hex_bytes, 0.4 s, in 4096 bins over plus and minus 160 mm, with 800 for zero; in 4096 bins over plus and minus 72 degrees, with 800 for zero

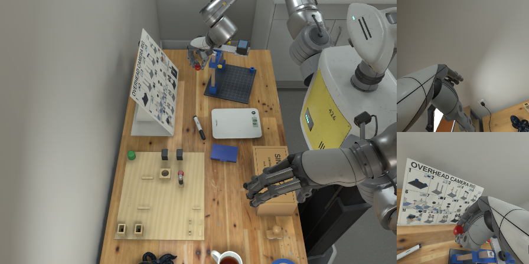R -6 950 1039, 1 100 -1, -81 1 58, 13, tips 15 30 134, 25 63 135, 7 55 134, -11 47 60. L 145 569 280, -48 87 -11, 86 49 15, 104, tips 9 10 133, 25 -112 135, 6 -113 135, -11 -113 131. Base. Camera 1229, 0 81 59, 100 0 0

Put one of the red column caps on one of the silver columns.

37285078780880E80BFF07F38017FF800800800800800800800800800800800800800800800000800800800800800800800800800800800800800800800
